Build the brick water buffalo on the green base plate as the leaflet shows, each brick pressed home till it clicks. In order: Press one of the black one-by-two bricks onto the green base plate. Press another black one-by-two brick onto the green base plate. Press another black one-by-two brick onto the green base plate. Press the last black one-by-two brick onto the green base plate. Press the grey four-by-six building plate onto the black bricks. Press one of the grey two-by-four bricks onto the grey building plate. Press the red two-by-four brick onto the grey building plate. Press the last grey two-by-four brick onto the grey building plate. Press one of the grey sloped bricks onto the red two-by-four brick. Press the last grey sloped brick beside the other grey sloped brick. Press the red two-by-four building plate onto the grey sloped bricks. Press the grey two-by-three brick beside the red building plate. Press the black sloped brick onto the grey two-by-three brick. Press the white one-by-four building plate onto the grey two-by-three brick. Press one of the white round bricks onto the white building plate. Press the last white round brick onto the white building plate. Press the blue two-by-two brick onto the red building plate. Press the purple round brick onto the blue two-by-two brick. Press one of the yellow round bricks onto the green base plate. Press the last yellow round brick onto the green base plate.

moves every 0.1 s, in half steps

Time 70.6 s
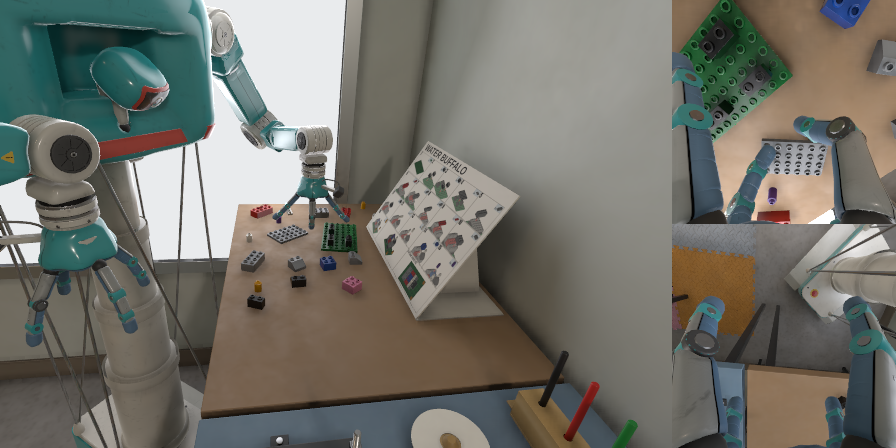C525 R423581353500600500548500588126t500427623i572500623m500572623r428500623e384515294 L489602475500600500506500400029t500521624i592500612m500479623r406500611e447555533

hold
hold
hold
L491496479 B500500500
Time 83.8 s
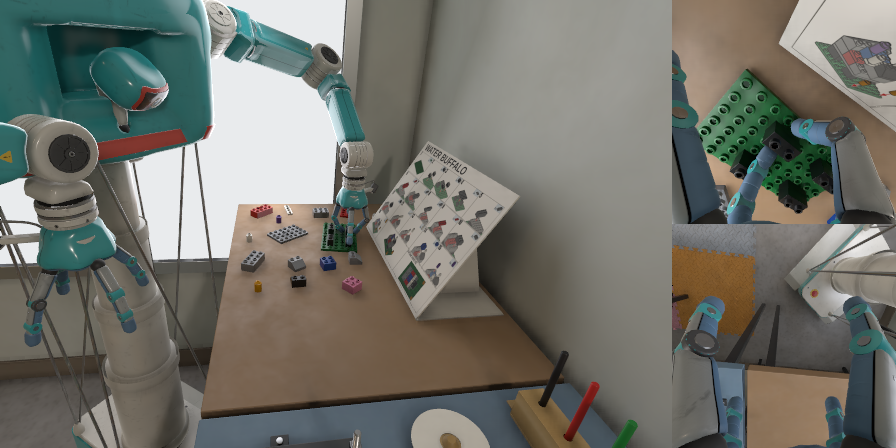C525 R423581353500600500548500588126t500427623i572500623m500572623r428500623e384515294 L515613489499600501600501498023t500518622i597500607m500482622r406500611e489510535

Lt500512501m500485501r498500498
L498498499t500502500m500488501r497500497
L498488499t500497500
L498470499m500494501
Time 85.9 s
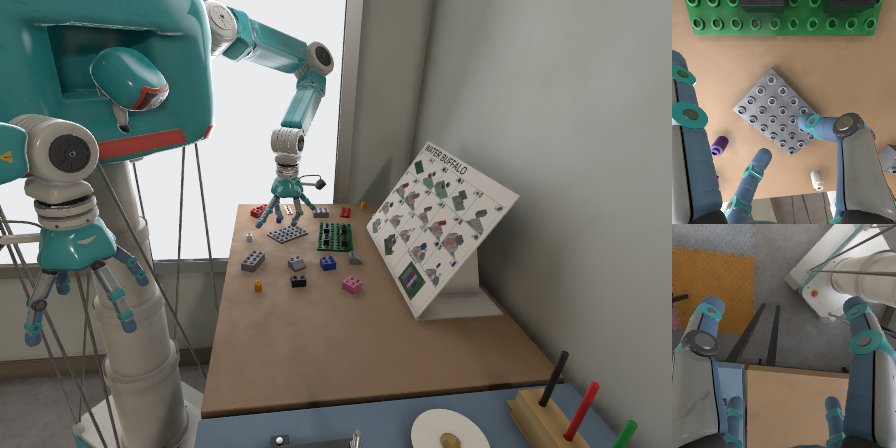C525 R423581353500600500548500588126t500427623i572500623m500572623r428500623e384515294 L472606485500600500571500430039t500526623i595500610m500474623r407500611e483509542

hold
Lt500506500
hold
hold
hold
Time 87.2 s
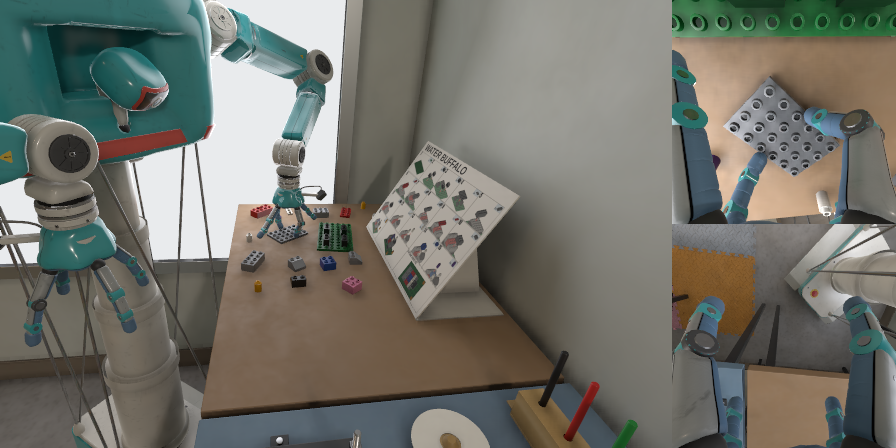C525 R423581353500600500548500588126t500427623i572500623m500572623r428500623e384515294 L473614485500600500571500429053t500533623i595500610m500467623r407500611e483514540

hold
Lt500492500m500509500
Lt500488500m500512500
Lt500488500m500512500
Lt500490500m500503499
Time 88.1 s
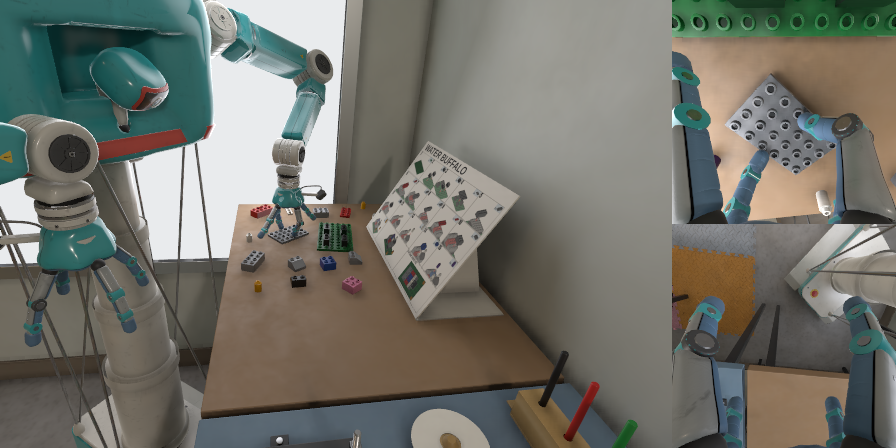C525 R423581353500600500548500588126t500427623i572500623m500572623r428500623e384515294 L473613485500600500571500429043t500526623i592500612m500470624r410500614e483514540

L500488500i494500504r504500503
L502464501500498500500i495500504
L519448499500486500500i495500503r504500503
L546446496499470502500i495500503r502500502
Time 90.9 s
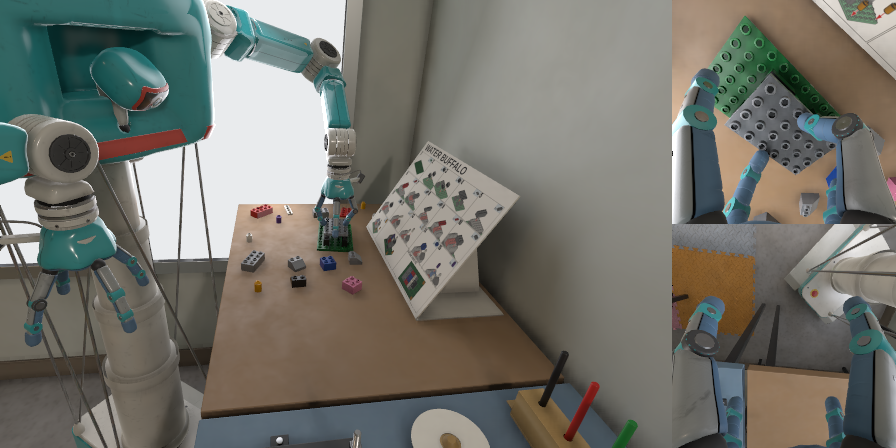C525 R423581353500600500548500588126t500427623i572500623m500572623r428500623e384515294 L505604482501600500600499499043t500526623i576500622m500470624r420500620e488507537

L499508502
L499508502
L500504500502500501500
L499502502
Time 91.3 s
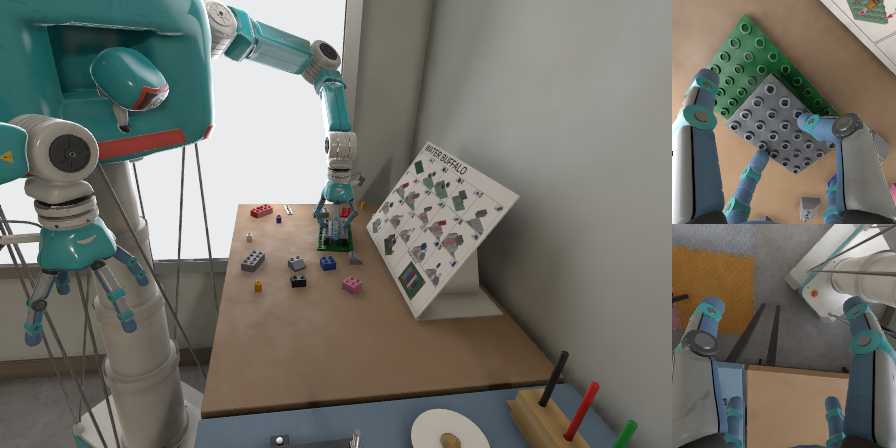C525 R423581353500600500548500588126t500427623i572500623m500572623r428500623e384515294 L506606482500600500600500500043t500526623i576500622m500470624r420500620e488508537

hold
L497500501
L499500497
L501500498
L502502501
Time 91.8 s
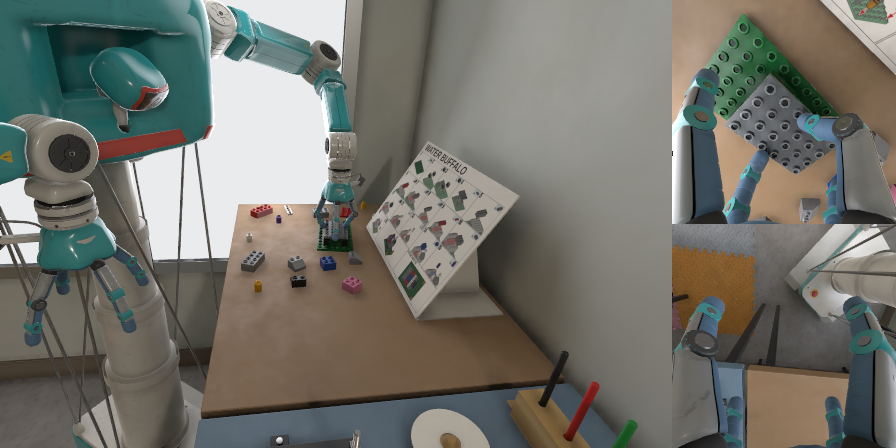C525 R423581353500600500548500588126t500427623i572500623m500572623r428500623e384515294 L506606482499600500600501500043t500526623i576500622m500469624r420500620e488508536

L500506500
L499510502
L497520501499500497500
L497530501
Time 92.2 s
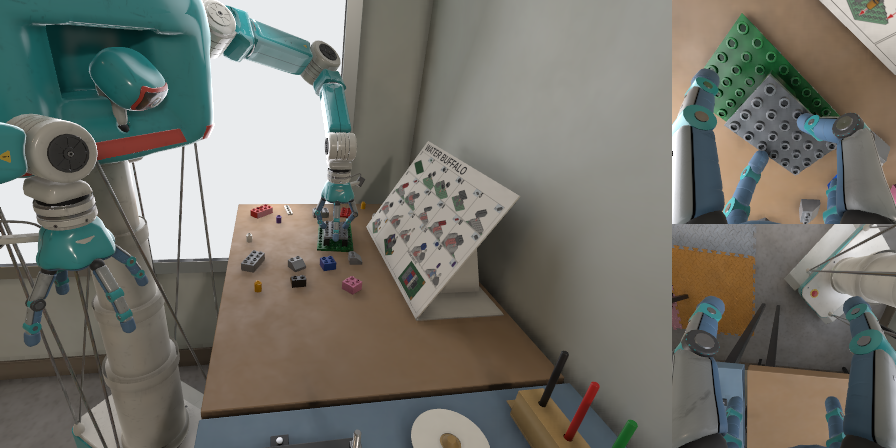C525 R423581353500600500548500588126t500427623i572500623m500572623r428500623e384515294 L506606482500600500600500500043t500525622i576500622m500469624r420500620e488509536

L497530501499500497500
hold
L500528500500500504500
L502526501500500512500e509512484
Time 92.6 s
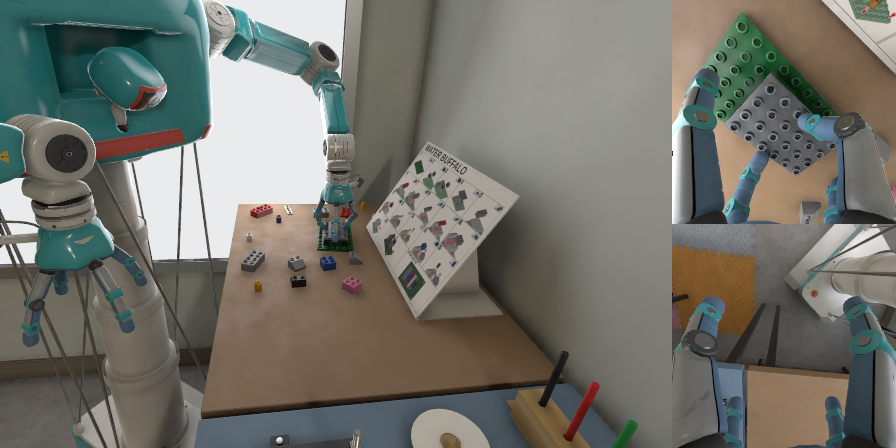C525 R422581353501600500548500588126t500427623i572500623m500572623r428500623e384515294 L506607482501600500600499500043t500525622i576500622m500469623r420500620e488509536

L500528500e508510486
L497526501
L495518502498500499500
L495508502499500497500
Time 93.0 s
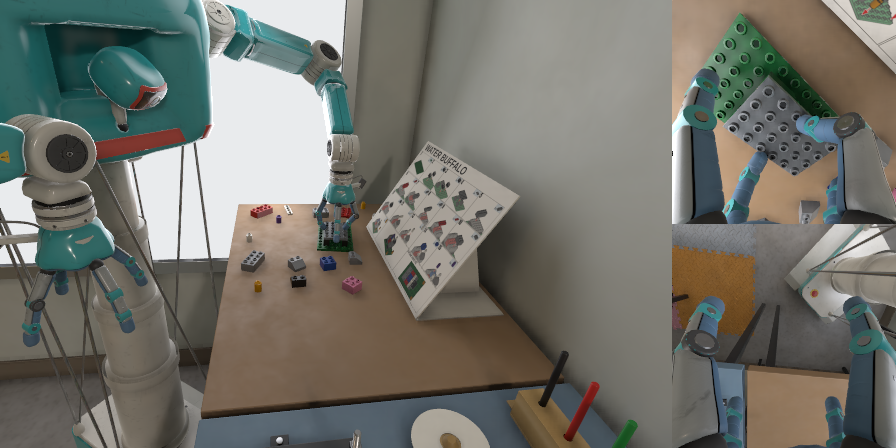C525 R423581353501600500548500588126t500427623i572500623m500572623r428500623e384515294 L506607482498600500600502500043t500524621i576500622m500468624r420500620e489508535

L496502500499500497500
L496498500
L497496501
hold
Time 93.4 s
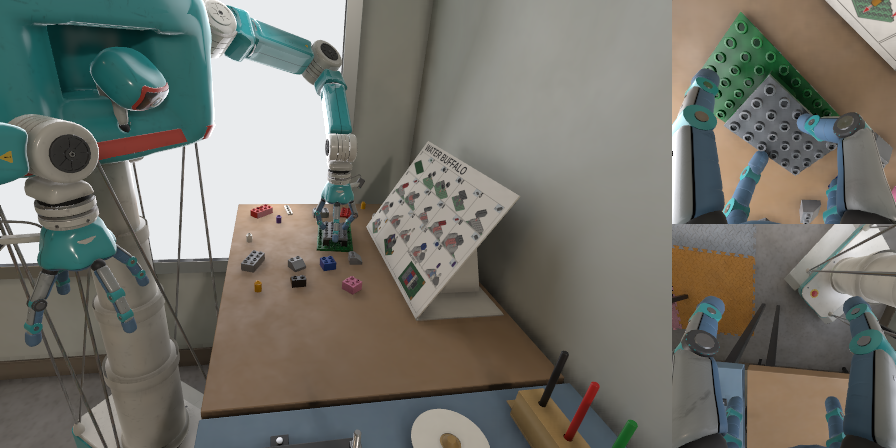C525 R423581353500600500548500588126t500427623i572500623m500572623r428500623e384515294 L505607482499600500600501500043t500525622i576500622m500469624r419500620e489508536

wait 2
Lt500473485i501500499m500545471r495500497
Lt500485494i509500495m500530486
L500496500t500502500i516500490m500507497r490500493
Lt500508501i515500490m500498499r487500490
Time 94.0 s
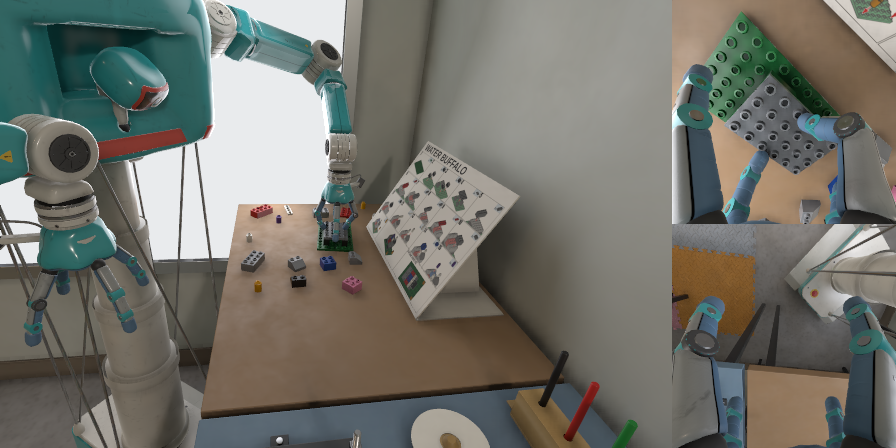C525 R423581353500600500548500588126t500427623i572500623m500572623r428500623e384515294 L506607482499600500600501500043t500526622i581500619m500469624r416500618e489508536

Lt500508501i511500492m500497499
Lt500507501i507500494m500495500
Lt500503500
Lt500500501i503500498
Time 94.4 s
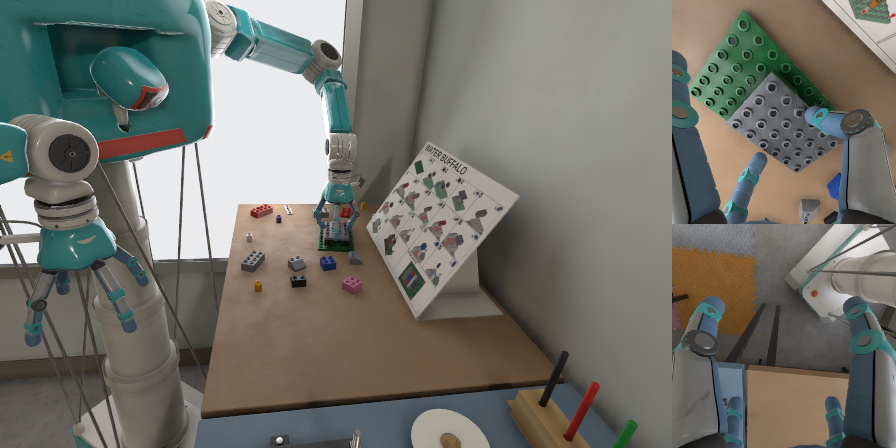C525 R423581353500600500548500588126t500427623i572500623m500572623r428500623e384515294 L506607482499600499600501500054t500534623i595500609m500467623r405500609e489508536

L497488501t500499500
L497470501
L505452503500502500500
L517442510
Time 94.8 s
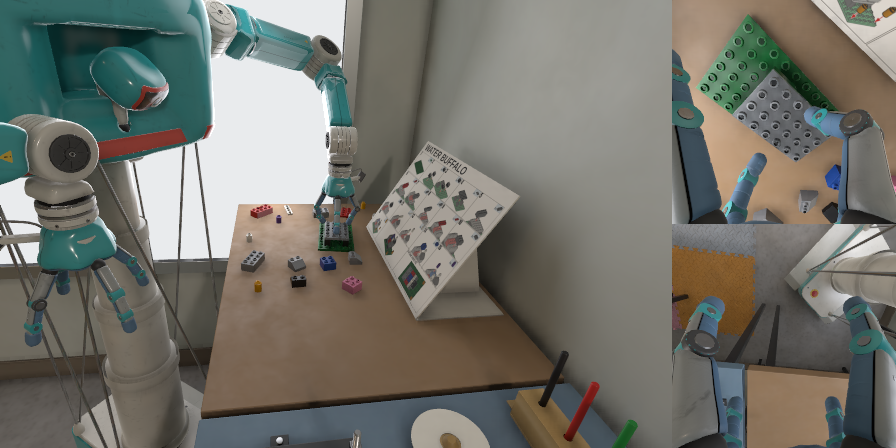C525 R423581353500600500548500588126t500427623i572500623m500572623r428500623e384515294 L506601482500600500600500500054t500533623i597500608m500466623r404500609e489504537

L529440518
L542444523500502500500
L545454525
L542462523501502498500
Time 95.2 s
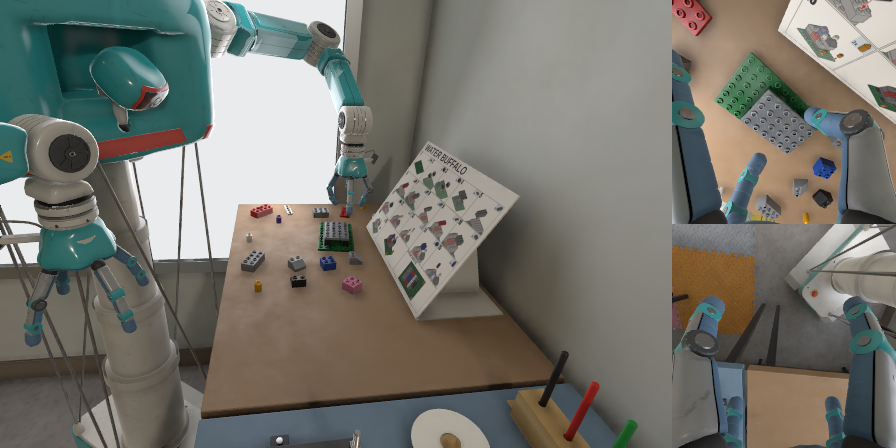C525 R423581353500600500548500588126t500427623i572500623m500572623r428500623e384515294 L514590486500600500600500499054t500533623i597500608m500466623r404500609e487496540

L530480519
L518502512
L510512508
L503508502
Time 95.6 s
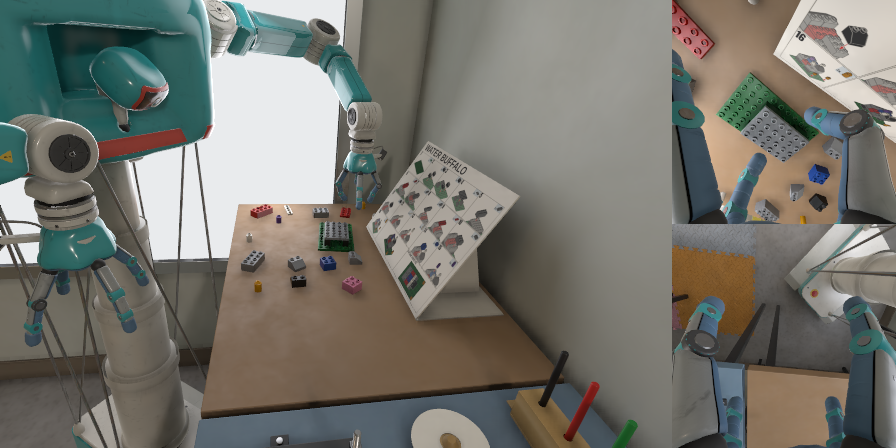C525 R423581353500600500548500588126t500427623i572500623m500572623r428500623e384515294 L519589489500600500600500498054t500533623i597500608m500466623r404500609e487495540

hold
hold
hold
R499502502 L497502501e495510504
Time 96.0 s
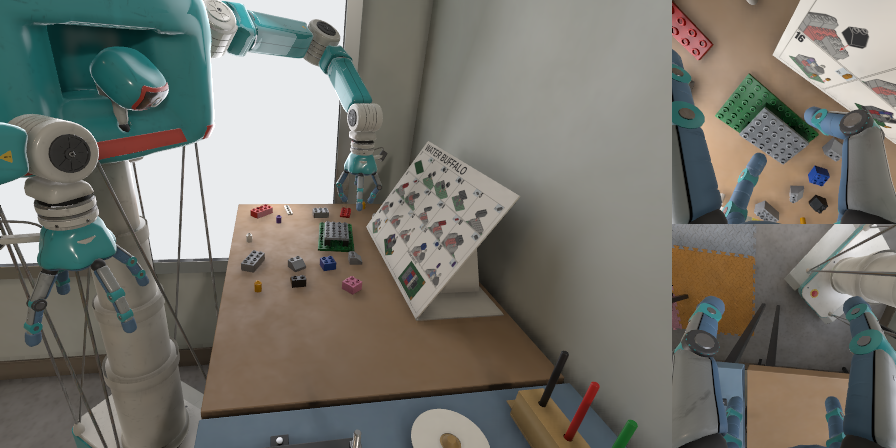C525 R423581353500600500548500588126t500427623i572500623m500572623r428500623e384515294 L520589489500600500600500498054t500533623i597500608m500466623r404500609e487495540

R500516500e492530502 L499516502e493534505
R498532499e489554503 L499532502e491554509
R497538501e490560501 L498538499e490564510
R499528502e495550502 L500530500e490556510
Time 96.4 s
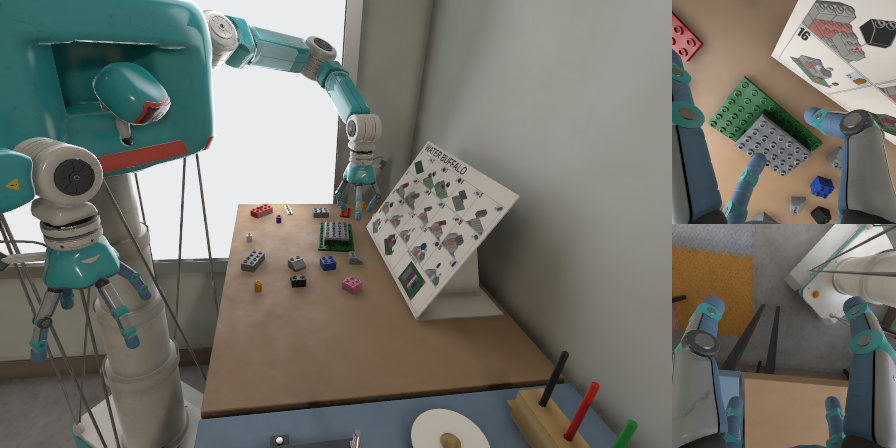C525 R423588353500600500548500588126t500427623i572500623m500572623r428500623e382524294 L519597489500600500600500498054t500533623i597500608m500466623r404500609e486505542

R499516502e494536503 L499516502e491540509
Re495516502 Le493520505
R500498500
hold
hold
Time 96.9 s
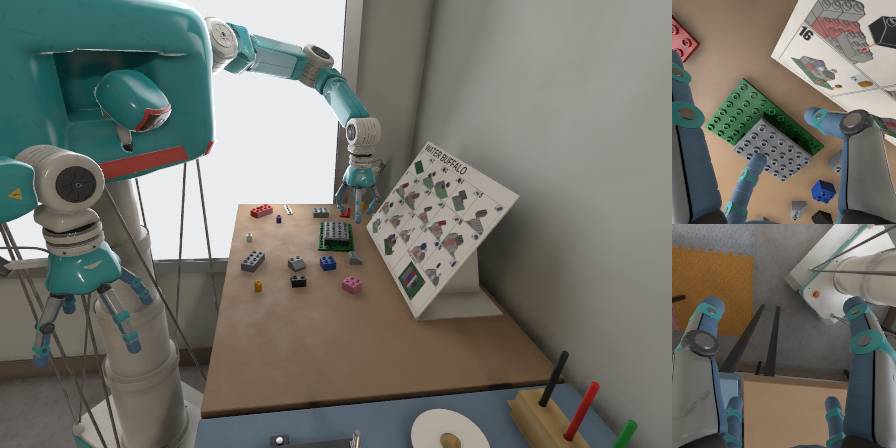C525 R423590353500600500548500588126t500427623i572500623m500572623r428500623e382529295 L519598489500600500600500498054t500533623i597500608m500466623r404500609e484511543

hold
Le504492497
Le512478491
Le516470488
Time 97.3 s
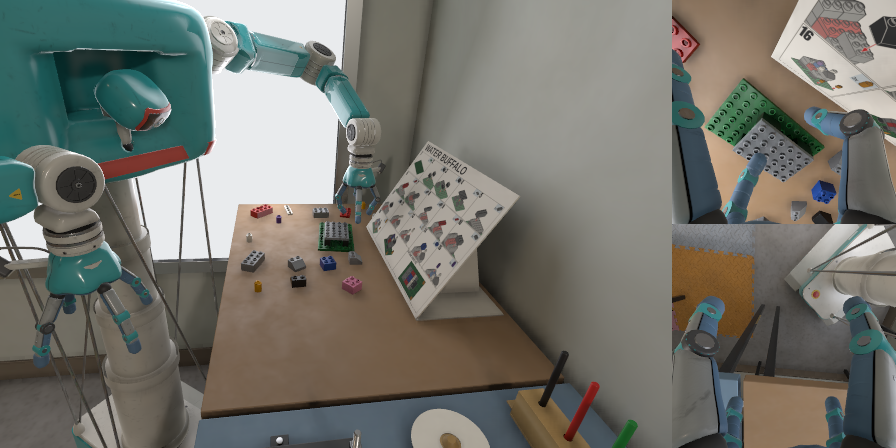C525 R423590353500600500548500588126t500427623i572500623m500572623r428500623e382528295 L520598489500600500600500498054t500533623i597500608m500466623r404500609e485508542

Le513476489
Le514474487
Le515472485
L498498499e511478488
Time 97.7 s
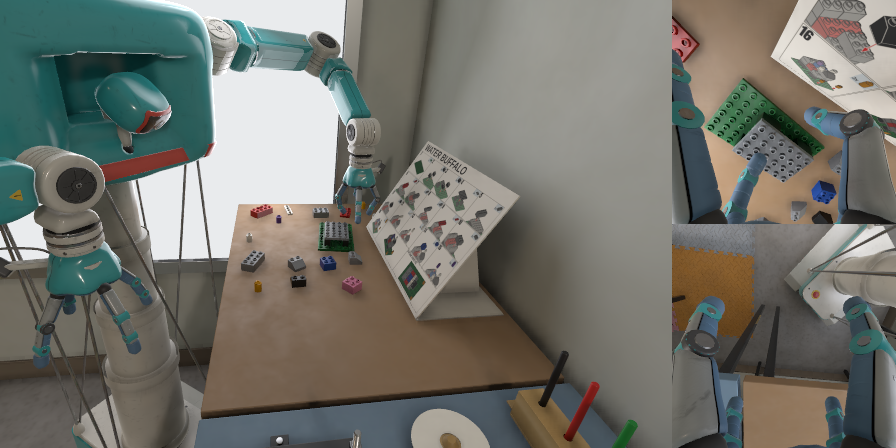C525 R423590353500600500548500588126t500427623i572500623m500572623r428500623e382529295 L519598489500600500600500498054t500533623i597500608m500466623r404500609e488502539

Re499496502 Le512476486
Re499502502 Le514476483
Le511478484
hold
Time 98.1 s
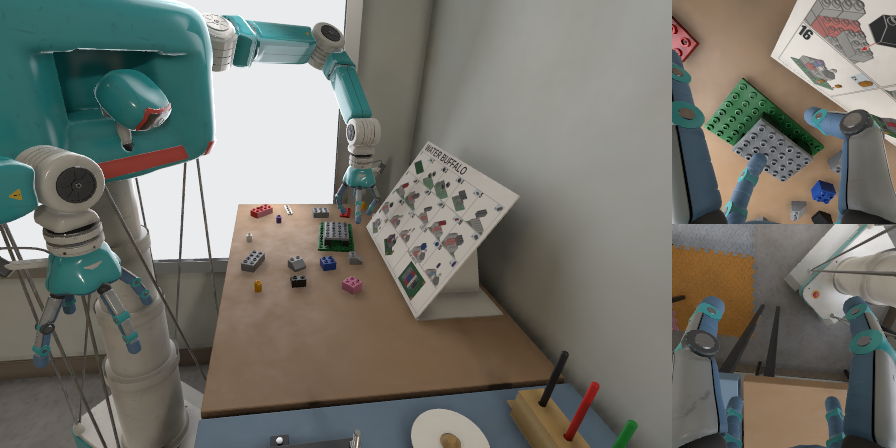C525 R423590353500600500548500588126t500427623i572500623m500572623r428500623e381529295 L520598489500600500600500498054t500533623i597500608m500466623r404500609e491497536

hold
hold
hold
hold
L499474502
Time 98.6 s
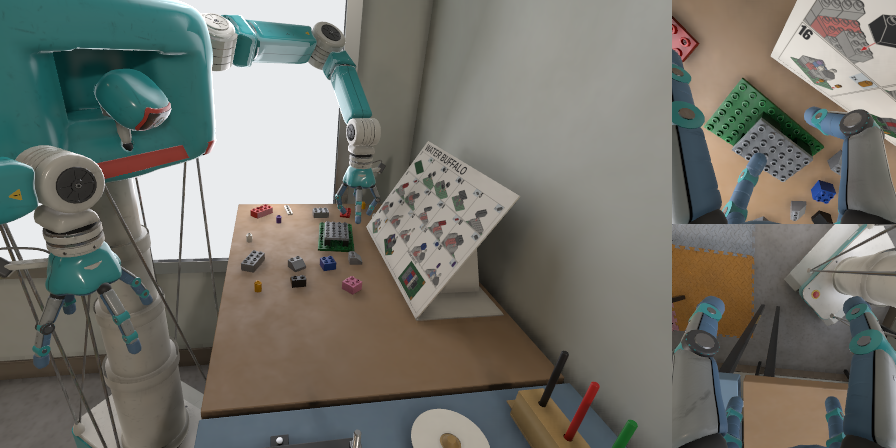C525 R423590353500600500548500588126t500427623i572500623m500572623r428500623e381529295 L520598489500600500600500498054t500533623i597500608m500466623r404500609e491497536

L501450507
L507438524
L518436542
L537430544
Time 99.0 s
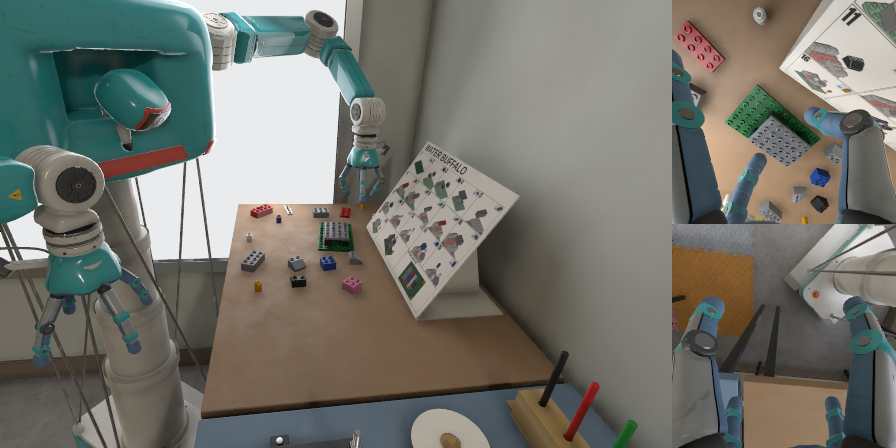C525 R423590353500600500548500588126t500427623i572500623m500572623r428500623e381529295 L522586494500600500600500498054t500533623i597500608m500466623r404500609e486490541

L552424538
L560420531
L561418530
L561420527
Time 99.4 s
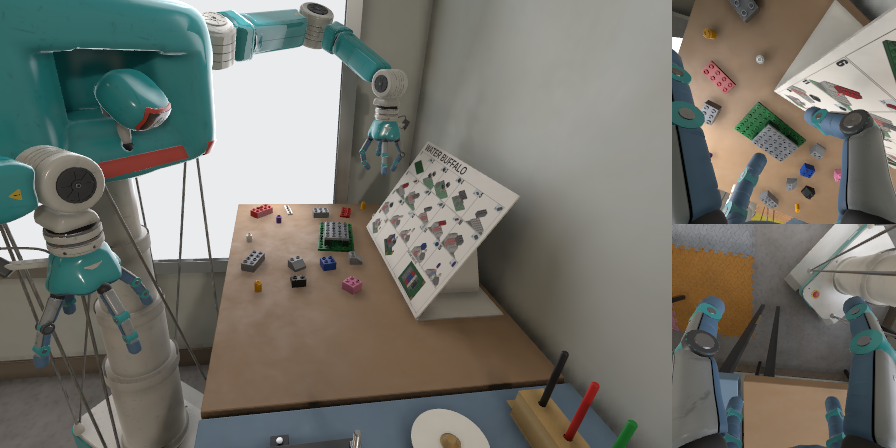C525 R423590353500600500548500588126t500427623i572500623m500572623r428500623e381529295 L536567502500600500600500498054t500533623i597500608m500466623r404500609e483485543

L560422531
L559434547
L554456564
L538492580e501500498
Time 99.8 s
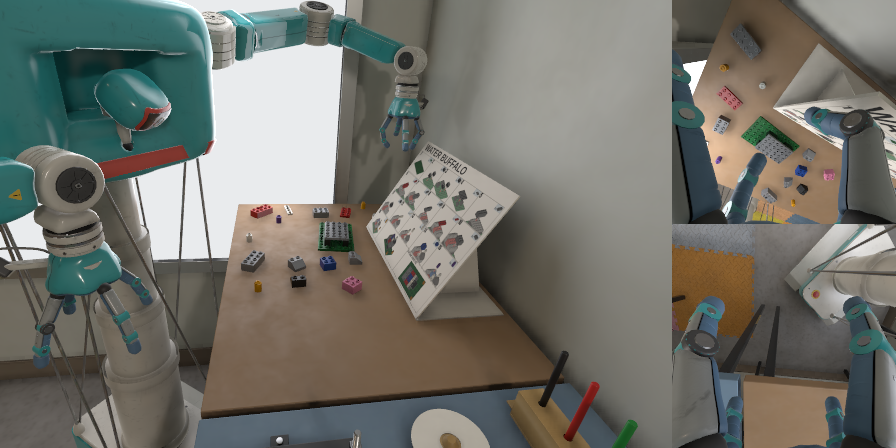C525 R423590353500600500548500588126t500427623i572500623m500572623r428500623e381529295 L548556513500600500600500498054t500533623i597500608m500466623r404500609e484483541

L519526589
L506550584
L498568577
L496580564
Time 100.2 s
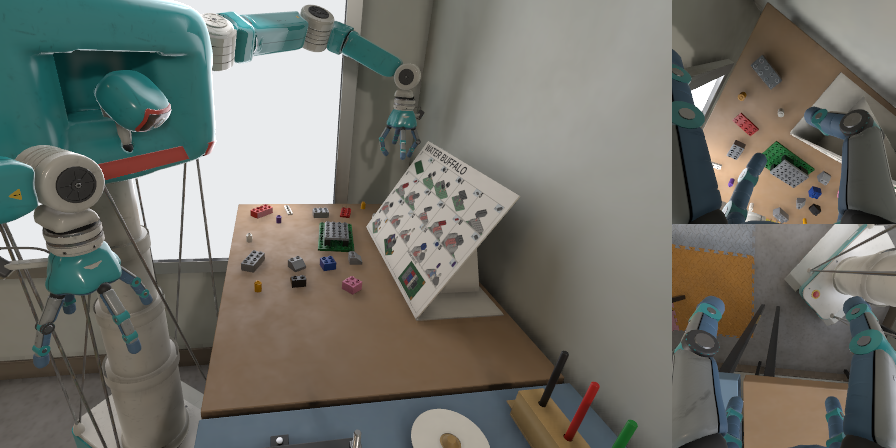C525 R423590353500600500548500588126t500427623i572500623m500572623r428500623e381529295 L550568531500600500600500498054t500533623i597500608m500466623r404500609e484486543

L496582553500496500500
L497566535500478500500
L497546517500458500500
L498530508500446500500
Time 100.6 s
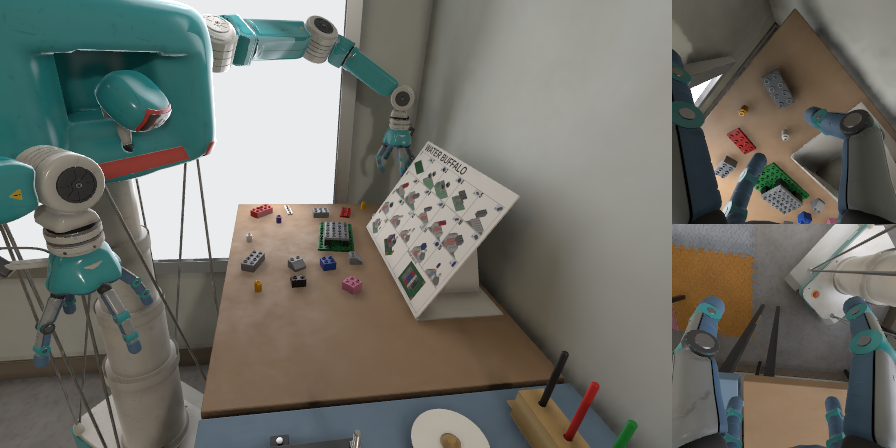C525 R423590353500600500548500588126t500427623i572500623m500572623r428500623e381529295 L549582537499600500598501520054t500533623i597500608m500466623r404500609e486493542

L498522508500442500500e507506492
L499518506500442500500
L501518503500442500500
L498518503500442500500
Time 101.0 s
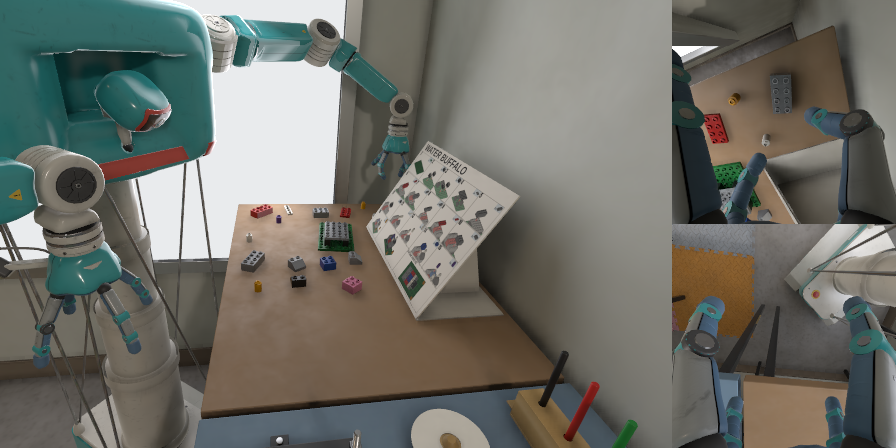C525 R423590353500600500548500588126t500427623i572500623m500572623r428500623e381529295 L549587539500600500580501560054t500533623i597500608m500466623r404500609e487495540

L498518503500442500500
L498518503500442500500
L498518503500442500500
L498520503500444500500
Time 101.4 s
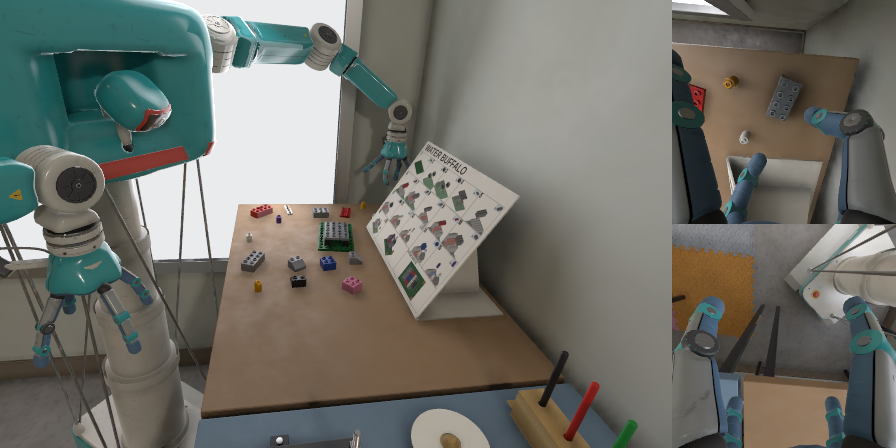C525 R423590353500600500548500588126t500427623i572500623m500572623r428500623e381529295 L549591539500600500547500588054t500533623i597500608m500466623r404500609e488498539

L498524503500444500500e512514491
L498532503499452502500e514516483
L501538503500464500500e511524484
L499538502500480500500
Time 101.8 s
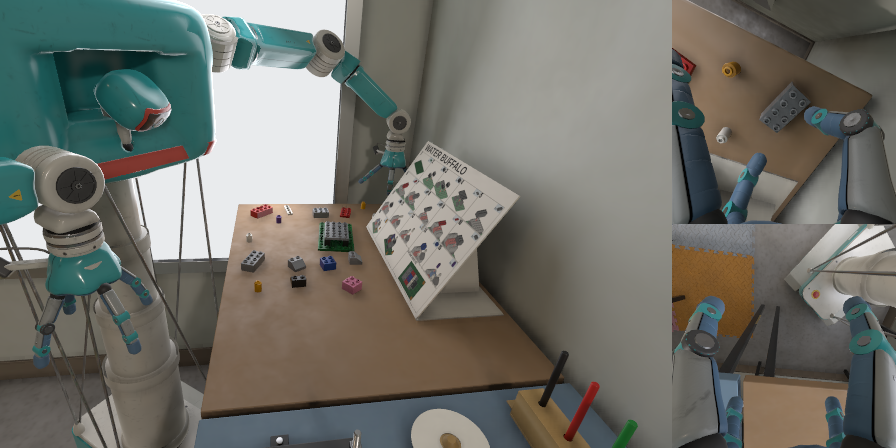C525 R423590353500600500548500588126t500427623i572500623m500572623r428500623e381529295 L549599540500600500517500599054t500533623i597500608m500466623r404500609e491502536

L499534502
L500520500
hold
hold
hold
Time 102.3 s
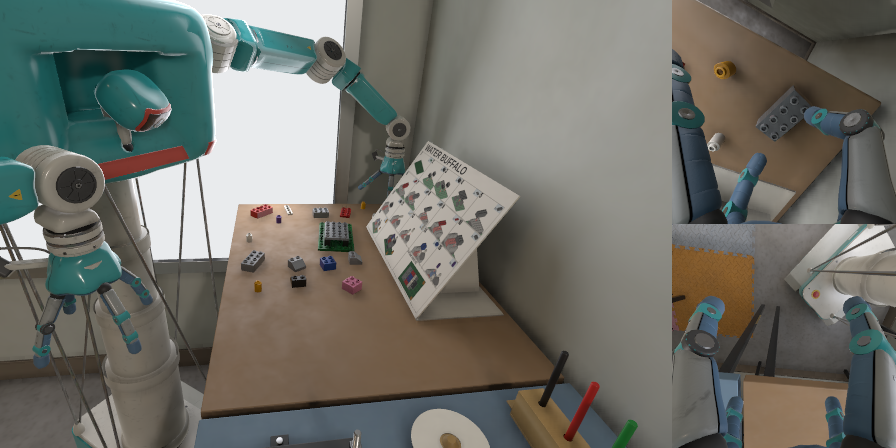C525 R423590353500600500548500588126t500427623i572500623m500572623r428500623e381529295 L549603540500600499516501599054t500533623i597500608m500466623r404500609e492506535

L495514504502498501500
L493530508503498499500
L495530504
L499520502
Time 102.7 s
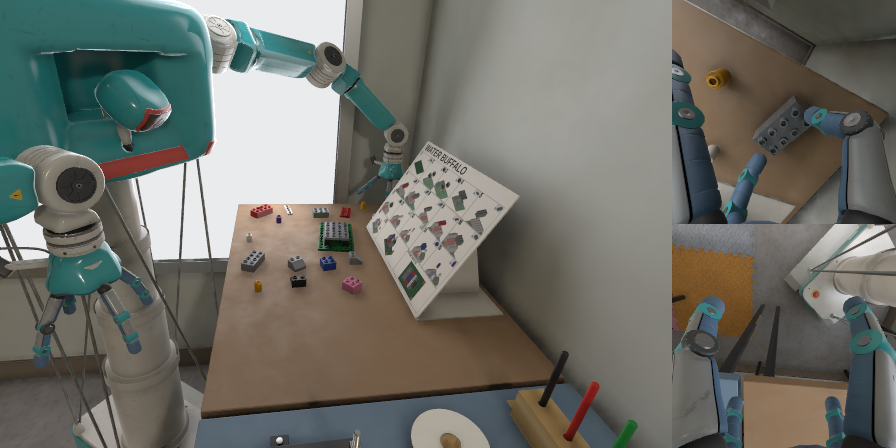C525 R423590353500600500548500588126t500427623i572500623m500572623r428500623e381529295 L548608541500600501515499599054t500533623i597500608m500466623r404500609e492510534

L498510499
L498504499
hold
hold
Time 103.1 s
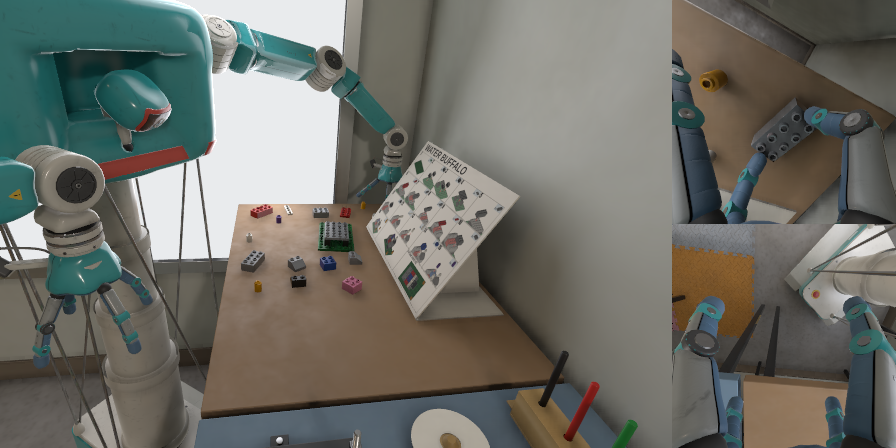C525 R423590353500600500548500588126t500427623i572500623m500572623r428500623e381529295 L548610541500600501515499599054t500533623i597500608m500466623r404500609e492511533

hold
Lt500492500m500508500
Lt500488500m500511500
Lt500488500m500511500
Lt500489500m500512500
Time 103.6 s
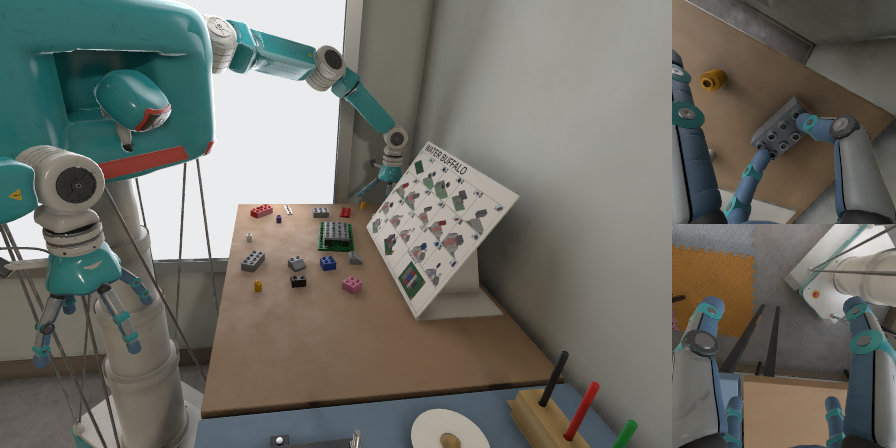C525 R423590353500600500548500588126t500427623i572500623m500572623r428500623e381529295 L548610541500600501515499599039t500524624i597500608m500472624r404500609e492511533

Lt500494499
Lt500492499m500509499
Lm500511498
Lt500483492i499500501m500524489r501500501
Lt500471483i496500503m500540475r503500503
Lt500464476i493500505m500548463r506500505
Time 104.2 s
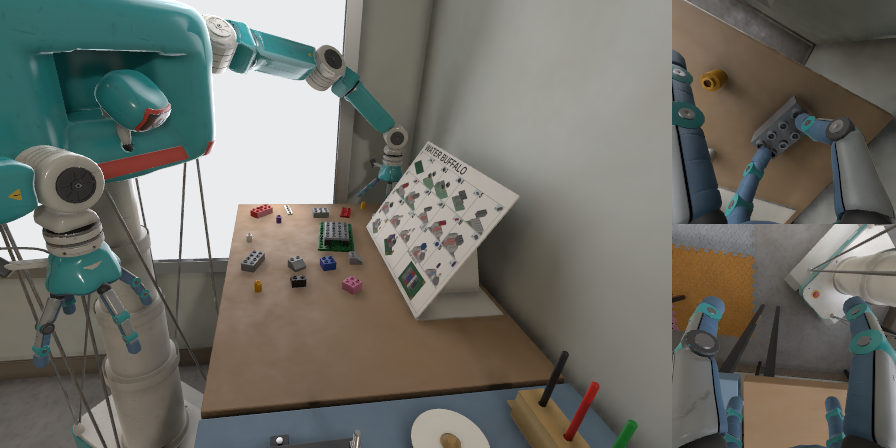C525 R423590353500600500548500588126t500427623i572500623m500572623r428500623e381529295 L548609541500600501515499599037t500523625i594500611m500473626r406500610e492511534

L498490499t500464475i495500504m500548462r507500505
L498466499500502500500t500463474i495500504m500549460r506500504
L500436500500506500500i494500504m500549461r505500504
L500414500500510500500m500549460r506500504
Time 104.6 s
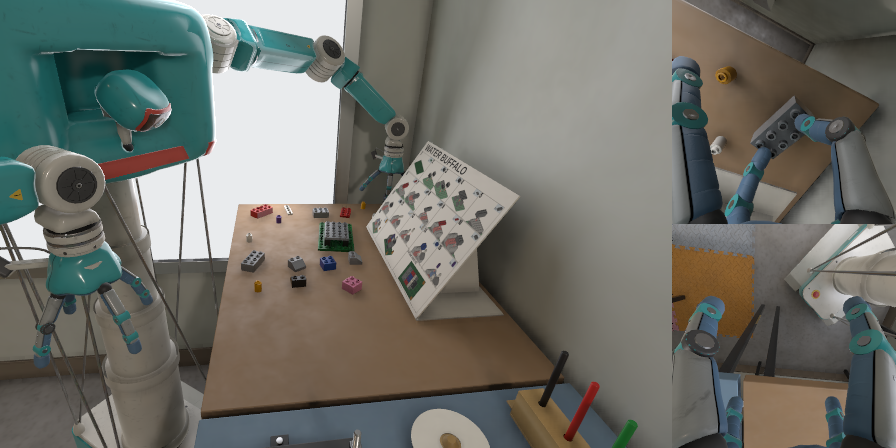C525 R423590353500600500548500588126t500427623i572500623m500572623r428500623e381529295 L548603541500600500517500599037t500523625i588500615m500473626r412500615e491505536

L500400500500516500500i494500504
L501392498500520500500i494500503e482432520
L503390495500522500500i494500503r504500502
L504390493500524500500i494500503r504500502
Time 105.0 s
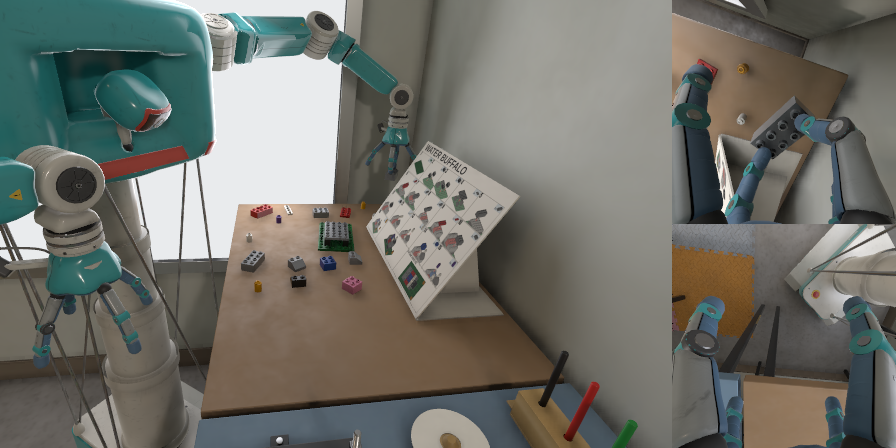C525 R423590353500600500548500588126t500427623i572500623m500572623r428500623e381529295 L549577540500600501533499595037t500523625i580500619m500473626r419500619e486491541

L508390490500526500500i495500502r504500502
L511390488500526500500i496500502r504500502
L519398474500528500500
L529412457499530502500
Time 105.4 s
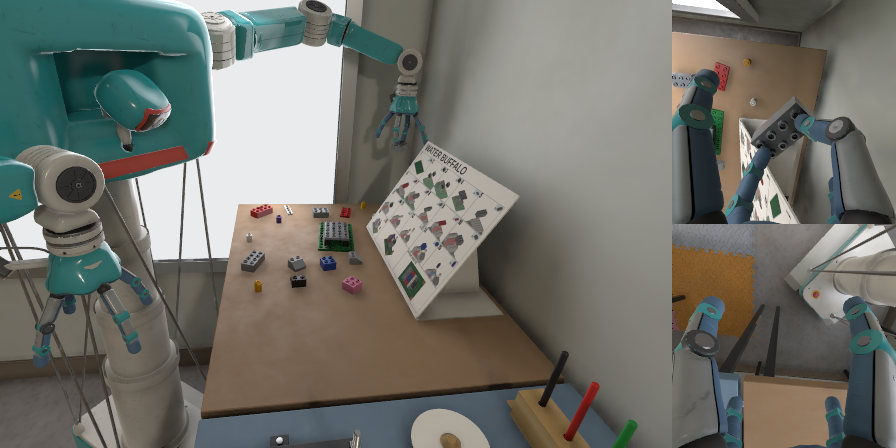C525 R423590353500600500548500588126t500427623i572500623m500572623r428500623e381529295 L552557536501600501549499587037t500523625i576500621m500473626r422500621e482483543

L527432435499530502500r502500501
L509452414500532500500
L486466403500532500500
L465476403500532500500e497482496
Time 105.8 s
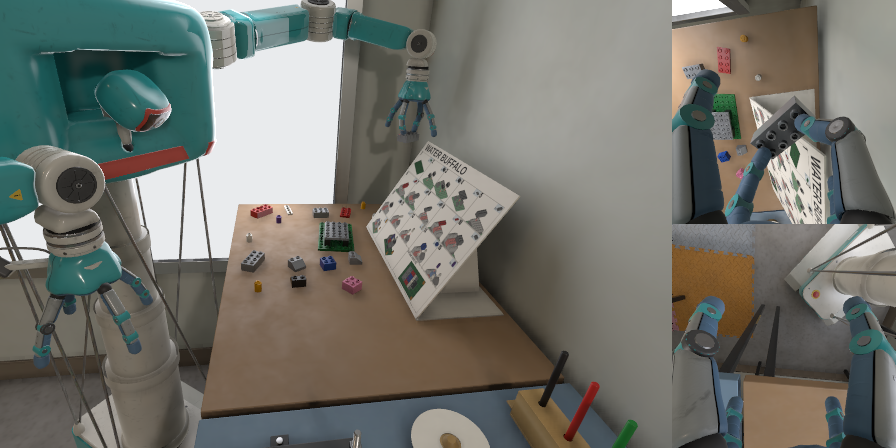C525 R423590353500600500548500588126t500427623i572500623m500572623r428500623e381529295 L553545516500600500571500571037t500523625i575500622m500473626r424500622e485481539

L451482406500532500500e493480501
L443484409500532500500
L436486414500532500500
L428484419497532501500
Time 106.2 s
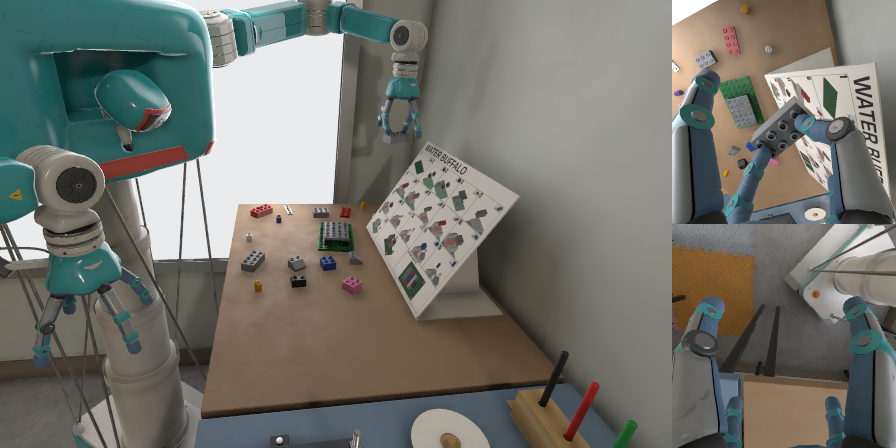C525 R423590353500600500548500588126t500427623i572500623m500572623r428500623e381529295 L540543496500600501586499551037t500523625i575500622m500473626r424500622e484477540

L422482427497532501500
L415482434500532500500
L411490441500530500500
L410508448499528502500
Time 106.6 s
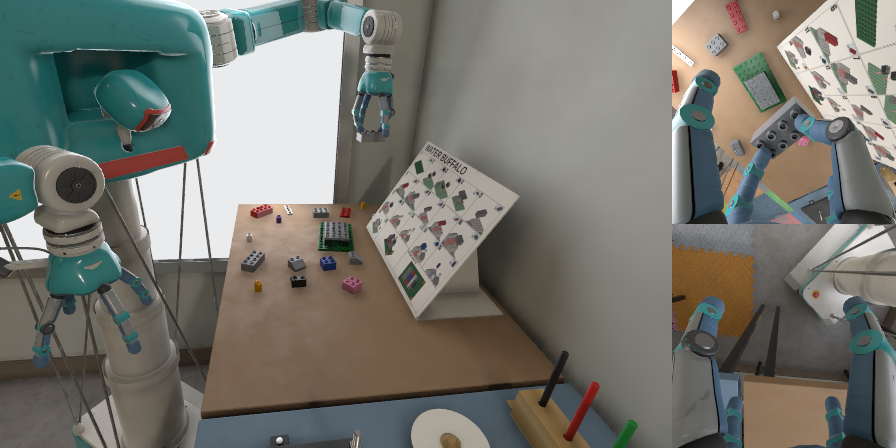C525 R423590353500600500548500588126t500427623i572500623m500572623r428500623e381529295 L522540482501600500595499530037t500523625i575500622m500473626r424500622e481476541

L420536458499526502500
L437566469499526502500
L455588477499524502500e520518488
L470600483500522500500e529520477
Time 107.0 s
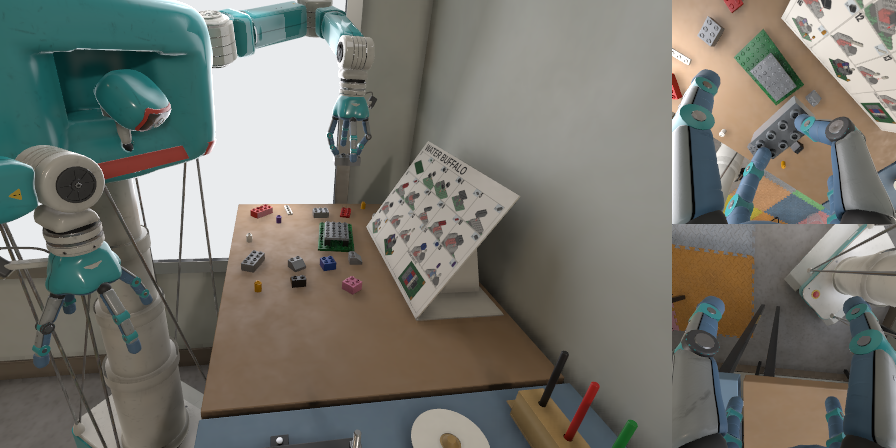C525 R423590353500600500548500588126t500427623i572500623m500572623r428500623e381529295 L510554476500600500599500513037t500523625i575500622m500473626r424500622e484478540

L479604488500518500500e532530475
L483604493500516500500e531542481
L490602497500512500500e531548478
L494598499e529550473
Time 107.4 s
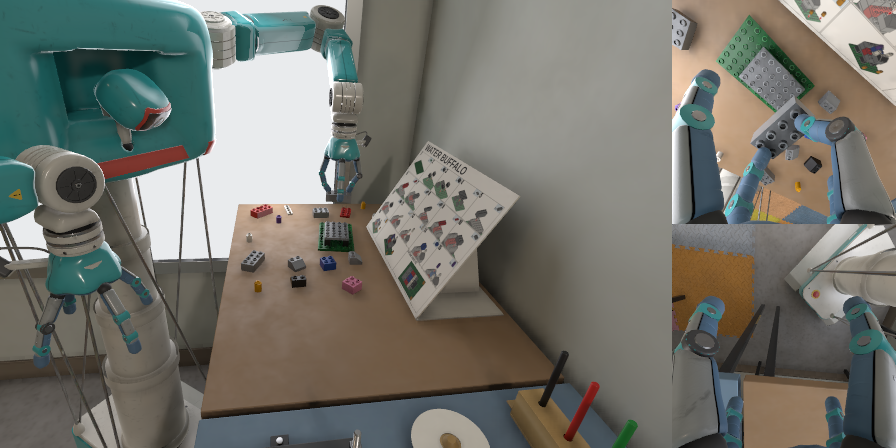C525 R423590353500600500548500588126t500427623i572500623m500572623r428500623e381529295 L507577474500600500600500501037t500523625i575500622m500473626r424500622e491487535

L495590497e525548475
L497576498e520542481
L497562501e515536481
L497548501
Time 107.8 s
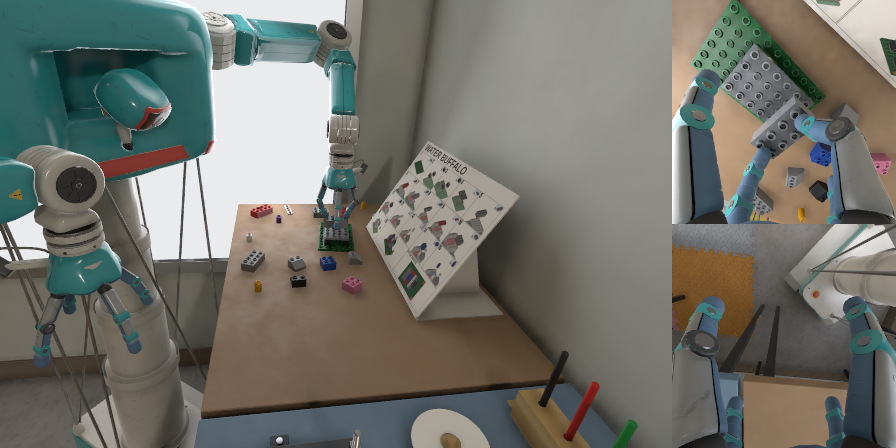C525 R423590353500600500548500588126t500427623i572500623m500572623r428500623e381529295 L506596474499600500600501501037t500523625i575500622m500473626r424500622e495496530

L498530499
hold
L499500502
hold
